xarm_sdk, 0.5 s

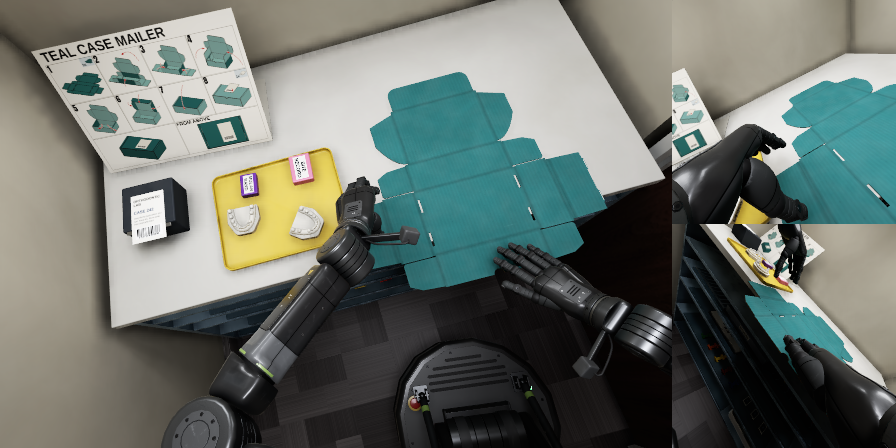R 316 -44 861, 13 7 -99, 83 54 15, 30, tips 55 104 74, 27 144 97, 4 153 102, -17 145 97, -39 121 88. L 515 240 941, 13 -29 -95, -99 -1 -13, 87, tips 15 4 124, 21 -95 127, 4 -101 125, -12 -99 121, -28 -99 105. Base. Camera 235 286 1704, 33 5 -94, -13 -99 -10
right.set_servo_cartesian([315.8, -43.6, 861.4, 171.6, 0.4, 123.0])
right.set_gripper_position(261)
right.move_thumb(55.4, 103.9, 74.2)
right.move_index(27.2, 143.8, 96.5)
right.move_middle(4.1, 153.1, 101.7)
right.move_ring(-17.1, 144.7, 97.4)
right.move_little(-39.4, 120.6, 88.2)
left.set_servo_cartesian([514.8, 240.1, 940.9, -172.1, -17.0, -92.0])
left.set_gripper_position(770)
left.move_thumb(15.4, 4.0, 124.3)
left.move_index(20.7, -94.8, 127.3)
left.move_middle(4.5, -101.1, 125.5)
left.move_ring(-12.0, -98.8, 121.3)
left.move_little(-27.8, -99.5, 104.8)
base.move(0.0, 0.0, 0.0)

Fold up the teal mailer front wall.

right.set_servo_cartesian([310.5, -37.1, 817.1, 171.8, 0.3, 123.4])
right.set_gripper_position(257)
right.move_thumb(55.2, 103.3, 75.0)
right.move_index(27.2, 143.7, 96.6)
right.move_middle(4.1, 152.8, 102.8)
right.move_ring(-17.1, 144.8, 97.3)
right.move_little(-40.0, 122.9, 85.1)
left.set_servo_cartesian([573.0, 235.6, 956.4, -177.1, -32.7, -76.0])
left.set_gripper_position(708)
left.move_thumb(14.5, -2.5, 124.4)
left.move_index(20.6, -103.9, 125.3)
left.move_middle(4.3, -91.3, 125.4)
left.move_ring(-13.0, -91.5, 121.3)
left.move_little(-27.9, -95.2, 107.4)
base.move(0.0, 0.2, 0.0)
